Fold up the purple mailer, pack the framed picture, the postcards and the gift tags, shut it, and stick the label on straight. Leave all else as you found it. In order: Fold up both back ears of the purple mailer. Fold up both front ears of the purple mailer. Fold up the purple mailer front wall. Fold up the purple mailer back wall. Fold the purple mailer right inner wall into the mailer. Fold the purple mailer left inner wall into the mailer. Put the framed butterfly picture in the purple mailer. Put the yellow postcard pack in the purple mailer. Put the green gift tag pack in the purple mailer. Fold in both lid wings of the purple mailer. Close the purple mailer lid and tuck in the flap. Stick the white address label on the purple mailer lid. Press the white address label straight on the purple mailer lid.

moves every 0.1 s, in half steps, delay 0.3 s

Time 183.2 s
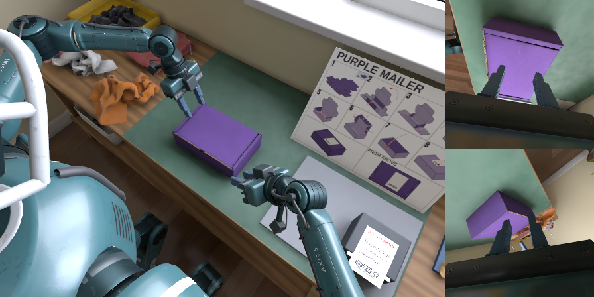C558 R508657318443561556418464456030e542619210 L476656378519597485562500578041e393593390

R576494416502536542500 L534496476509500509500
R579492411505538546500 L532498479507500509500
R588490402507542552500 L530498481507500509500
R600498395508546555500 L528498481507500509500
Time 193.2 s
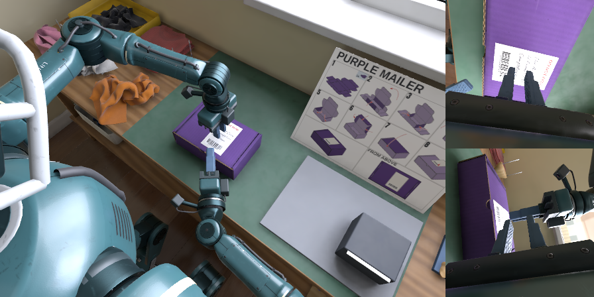C558 R486654342499501600500400501034e538640235 L489667361501600500561500579018e419595383

R500486502e509484511 L500522500
Re500500504 L500516500
L500514500
L500516500
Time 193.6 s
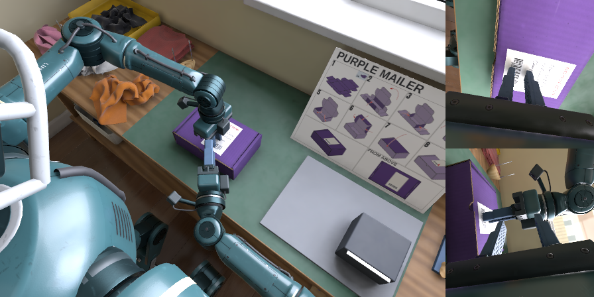C558 R486647342499501600500400501050e541636236 L488672359500600500561500579018e419596382

hold
hold
L500490500
L498464502498500502540
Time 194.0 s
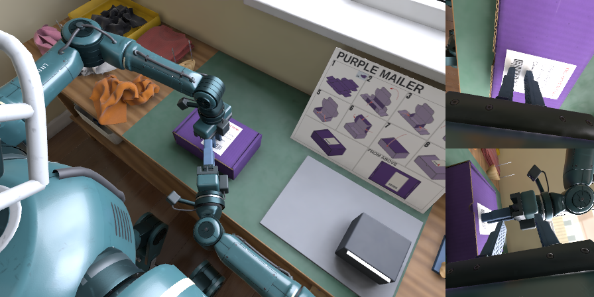C558 R486647342499500600500400500050e541635236 L488672359500600500561499579018e419597382

L494430515498500500540
L485416526500500500540
L481420534500500500533
L481434532
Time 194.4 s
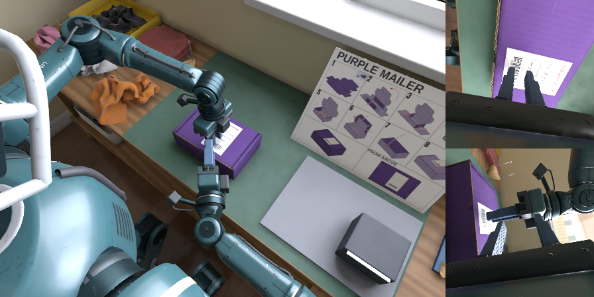C558 R486647342499500600500400500050e541636236 L487665360500600500561500579028e418593383

L485448528e476470504
L488460521
L493476513
hold
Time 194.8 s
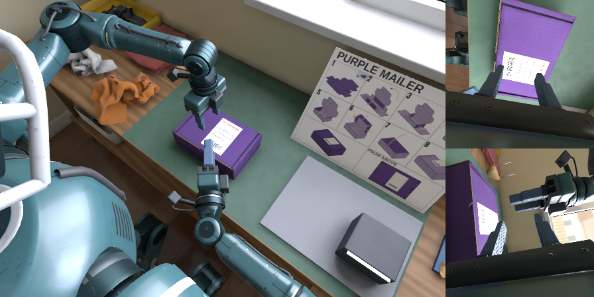C558 R486647342499500600500400500050e541635236 L484650367500600500561500579061e411586385

hold
hold
hold
hold
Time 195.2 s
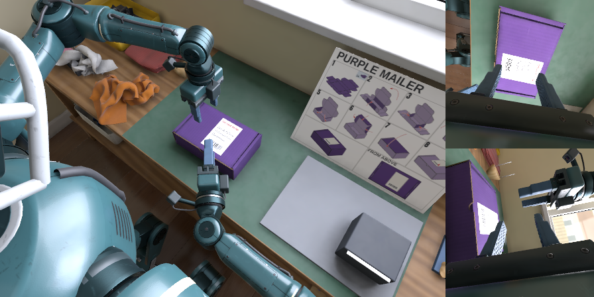C558 R486647342499500600500400500050e541635236 L483647369500600500561500579061e410585385

hold
hold
hold
hold
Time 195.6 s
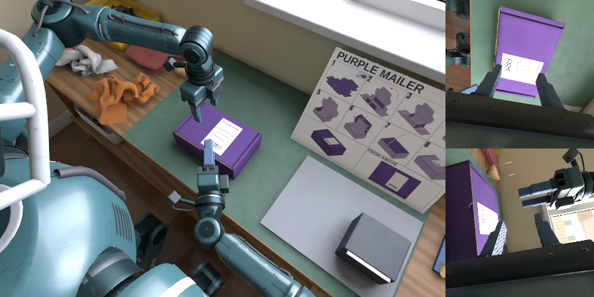C558 R486647342499500600500400500050e541635236 L483647369499600500561500579061e410585385

hold
hold
hold
hold
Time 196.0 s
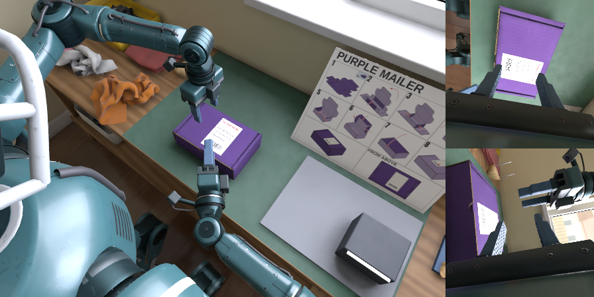C558 R486647342499500600500400500050e541635236 L483647369499600500561500579061e410585385

done
